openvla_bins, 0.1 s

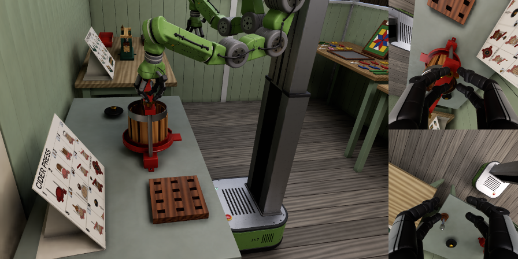R -4 -539 1848, -5 87 48, 69 38 -62, 50, tips 18 -33 146, 18 33 146, -18 33 147, -18 -33 146. L -167 -124 1108, -19 75 64, -83 23 -52, 12, tips 19 14 146, 18 -14 146, -18 -14 146, -18 14 146. Base. Camera 765, 6 -87 -48

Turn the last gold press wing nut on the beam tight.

128 128 128 128 128 128 102 128 128 128 128 128 128 128 128 128 128 128 128 128 128 127 133 94 115 24 128 128 128 128 128 128 128 128 128 128 128 128 128 128 128
